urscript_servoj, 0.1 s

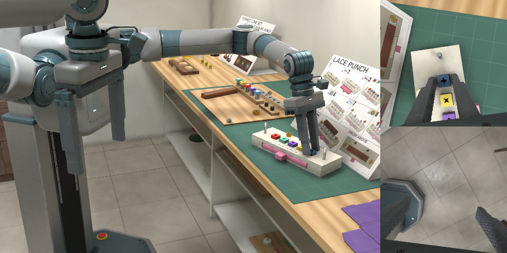R joints -1 116 21 119 -58 93 -145, 400 -451 1072, 0 0 -100, 0 -100 0, 128. L joints 92 33 -93 88 -95 71 23, 739 149 856, 26 -17 -95, -55 -84 0, 32. Torso joints 586. Base. Camera 774 -987 1382, -32 86 -39, 94 35 0
servoj([-0.0209, 2.0274, 0.3591, 2.0758, -1.0124, 1.6148, -2.5349]) # right
rq_move(0) # right
servoj([1.6085, 0.5818, -1.6235, 1.5325, -1.6593, 1.2459, 0.3940]) # left
rq_move(191) # left
set_torso([0.586])
set_base([0.000, 0.000, 0.0000])

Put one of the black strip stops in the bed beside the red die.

servoj([-0.0196, 2.0267, 0.3589, 2.0768, -1.0124, 1.6152, -2.5343]) # right
servoj([1.6359, 0.5926, -1.6103, 1.5423, -1.6365, 1.2742, 0.3896]) # left
set_base([0.000, 0.000, 0.0001])
